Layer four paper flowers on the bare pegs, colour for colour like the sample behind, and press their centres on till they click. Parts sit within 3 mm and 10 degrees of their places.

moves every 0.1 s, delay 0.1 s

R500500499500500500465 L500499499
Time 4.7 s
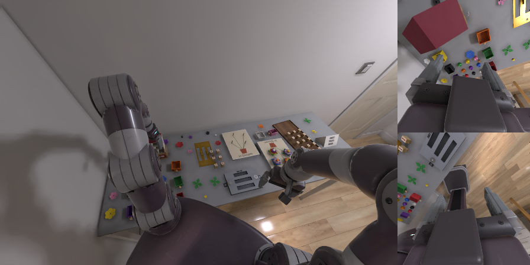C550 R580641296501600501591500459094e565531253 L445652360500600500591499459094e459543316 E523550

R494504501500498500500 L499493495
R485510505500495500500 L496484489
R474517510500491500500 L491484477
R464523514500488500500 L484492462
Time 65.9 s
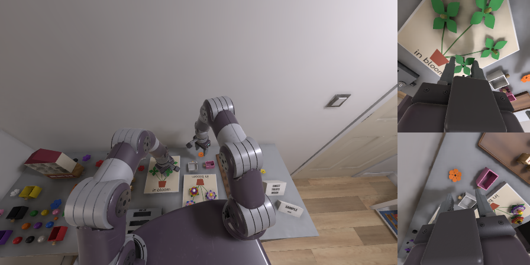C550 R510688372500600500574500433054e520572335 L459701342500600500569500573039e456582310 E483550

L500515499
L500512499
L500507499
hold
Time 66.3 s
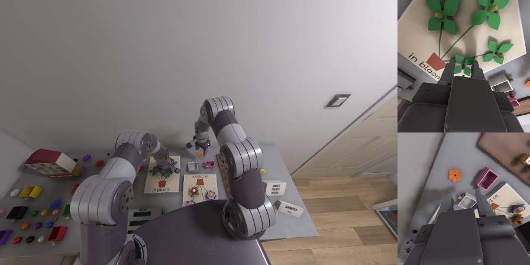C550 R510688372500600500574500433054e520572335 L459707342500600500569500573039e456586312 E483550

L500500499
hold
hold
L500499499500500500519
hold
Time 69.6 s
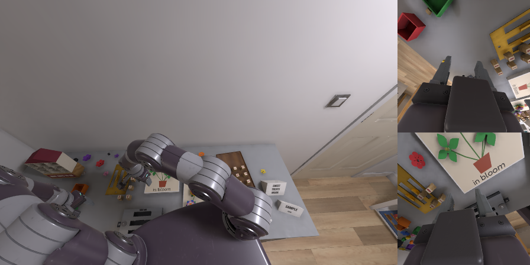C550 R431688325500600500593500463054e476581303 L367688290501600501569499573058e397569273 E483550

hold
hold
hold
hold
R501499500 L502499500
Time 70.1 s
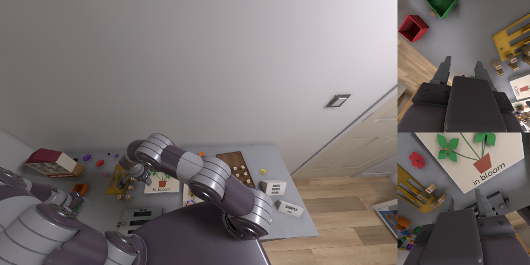C550 R431688325500600500593500462054e475581303 L366688290500600500568500573058e397570273 E483550

R502499500
hold
hold
hold
B500502500
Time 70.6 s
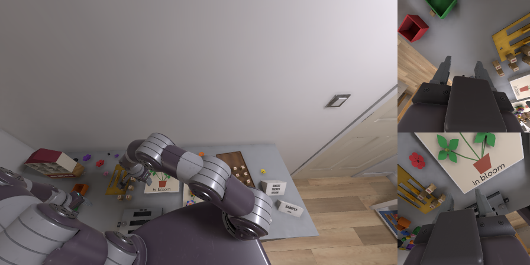C550 R432688325500600500593500462054e476581303 L366688290500600500568500573058e397570273 E483550

B501507500
B502515500
B503523501
B505530501
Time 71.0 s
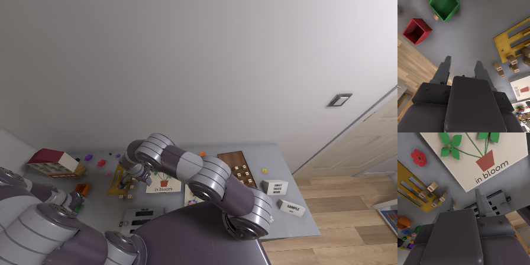C550 R431688325499600500593501463054e474581303 L365688290500600500568500573058e395570272 E483550

L499500499 B506537501
B506543500
B507548501
B508553501
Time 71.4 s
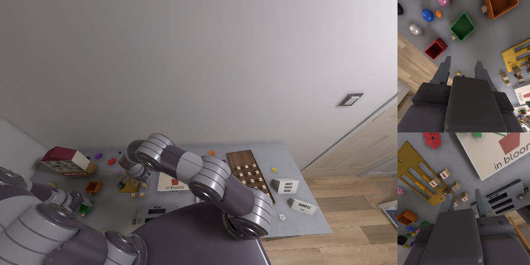C550 R431688325500600500593500462054e475581303 L366688290500600500568500573058e396570273 E483550

B508557501
B509560501
B509561501
B509563501
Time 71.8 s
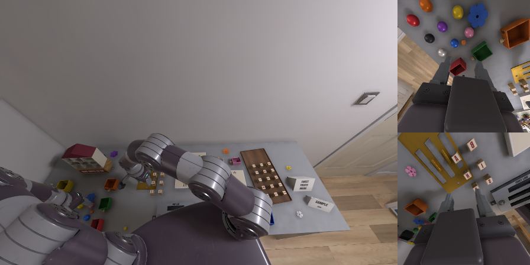C550 R431688325500600500593500463054e476581303 L366688290500600500568500573058e397570273 E483550

B509563501
B509561502
B508559502
B508556501
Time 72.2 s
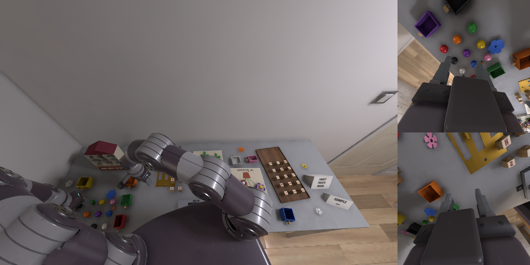C550 R432688325500600500593500462054e476581303 L367688290500600500568500573058e397569273 E483550

B508551500
B507546501
B506541501
B505535501
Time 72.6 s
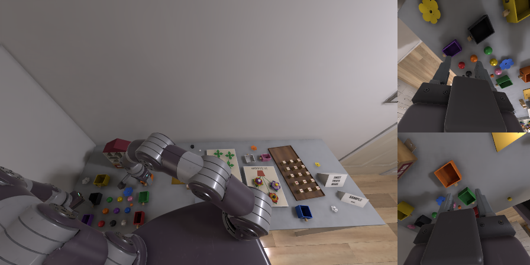C550 R432688325500600500593500462054e476581303 L367688290500600500568500573058e398569273 E483550

B504528500
B503520500
B502513500
R503499500
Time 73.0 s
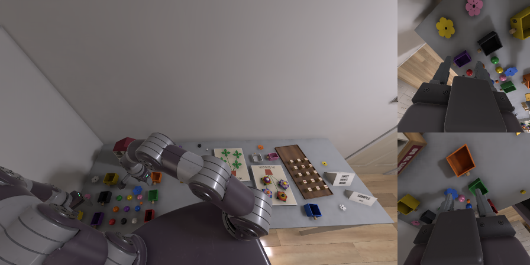C550 R432688325500600500593500462054e477581303 L367688290500600500568500573058e398569273 E483550

hold
hold
hold
hold
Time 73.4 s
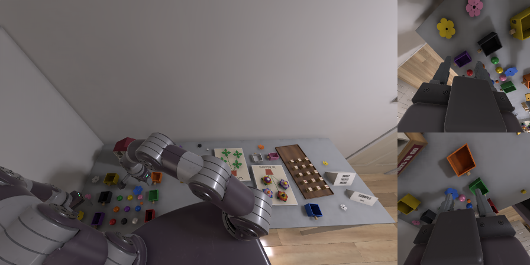C550 R431688325500600500593500462054e475581303 L366688290500600500568500573058e396569273 E483550

hold
hold
hold
hold
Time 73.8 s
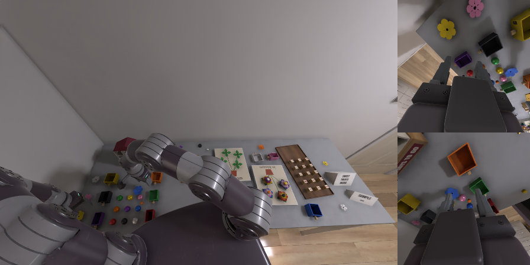C550 R432688325500600500593500462054e476581303 L367688290500600500568500573058e397569273 E483550

L495500498500496500505
L487501497500492500500
L480502497500489500500
L475502496500486501500
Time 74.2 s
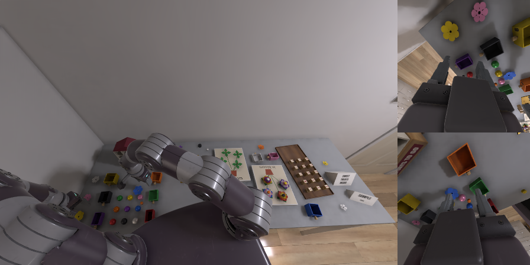C550 R432688325500600500593500462054e475581303 L361689290501600500560500580063e394572272 E483550

L474503496500485501500
L475506496500485500500
L480513497500485500500
L486518498500486501500
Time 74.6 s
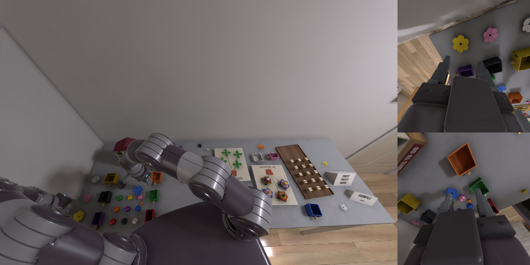C550 R432688325500600500593500462054e476581303 L350693289501600500541500591063e388579271 E483550

L494518498500489501500
L499513499500493501500
L501507499
L501501500501499501500
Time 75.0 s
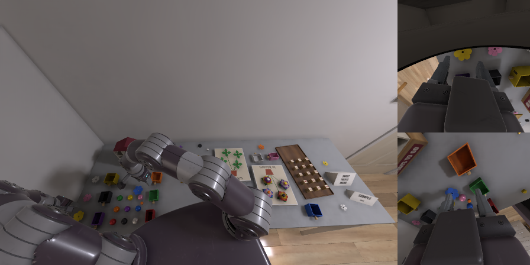C550 R432688325500600500593500462054e476581303 L348699288501600500530500596063e386585271 E483550

hold
hold
L499514499500504500500
L497527498499506500500
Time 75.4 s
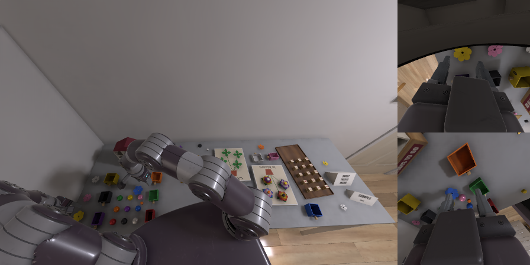C550 R432688325500600500593500462054e475581303 L347701288500600500531500595063e385587271 E483550

L498530498500504500500
L500525499
L502516499
L502507500
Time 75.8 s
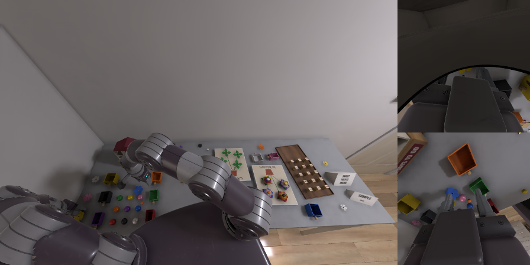C550 R432688325500600500593500462054e476581303 L347712288500600500535500594063e383597272 E483550

L502502500
hold
hold
hold
L501498499500501500482
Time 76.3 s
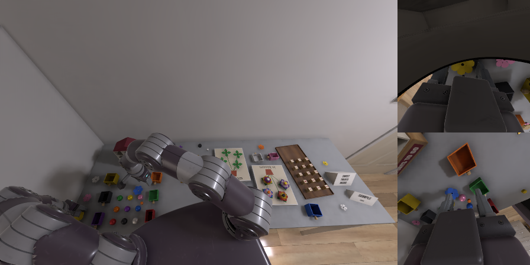C550 R432688325500600500593500462054e476581303 L347713288500600500535500594063e383597272 E483550

hold
hold
hold
hold
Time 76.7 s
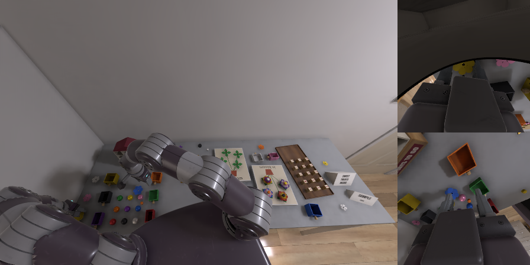C550 R432688325500600500593500462054e476581303 L347713288500600500535500594046e383597272 E483550

L501499500500499500497
hold
hold
R493500498500496500509 L501487499500501501496
R484502497500492500500 L502474499500501501509
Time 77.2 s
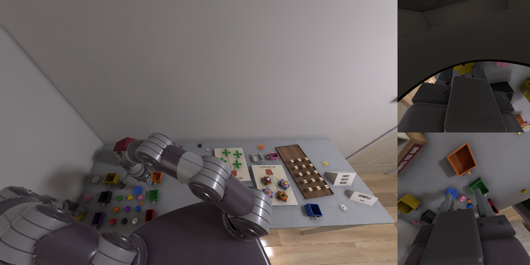C550 R431688325500600500593500463054e475582303 L347713288500600500535500594044e383595272 E483550

R476505495500488500500 L503462499500500500497
R473509494500486501500 L506455499
R476518495500485501500 L515456499
R483525497500485501500 L524462499499500499496
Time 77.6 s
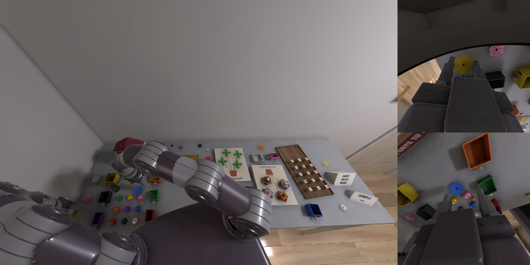C550 R421691324500600500598500481063e470594301 L349696288499600501535500594042e388580271 E483550

R492524498500488501500 L527476499499500499509
R498518499500492501500 L523488499
R501509499 L514496499
hold
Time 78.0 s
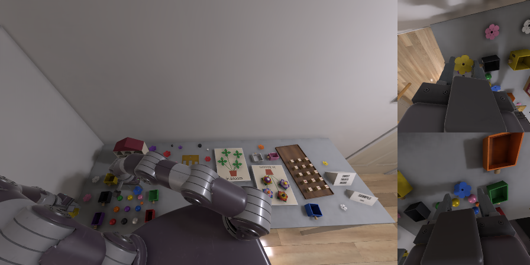C550 R417701323501600500600499496063e468603301 L358688288499600500535501594042e393571271 E483550

hold
R501499500
hold
hold
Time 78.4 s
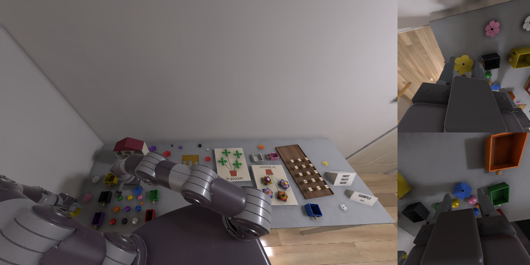C550 R417701323500600500600500496063e469603301 L359688288500600500535500594042e394572271 E483550

hold
R501501498500506500497
R500503497500512500500
R499503497500514500500
R499503497501514500500
